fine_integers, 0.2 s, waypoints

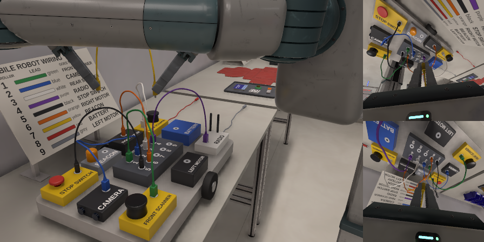R 435 151 315, 50 35 -79, -57 82 1, 12. L 603 239 316, -28 -44 -85, 84 -54 0, 12. Base. Camera -98 724 542, 57 -72 -39, -79 -62 0
43491,15137,31479,-7401,23898,2670,1221,60280,23929,31609,24592,13349,-6869,1230,0,0,0

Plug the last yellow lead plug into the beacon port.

43605,15097,28513,-7400,23893,2673,0,60422,23850,28406,24595,13353,-6875,0,-28,60,0
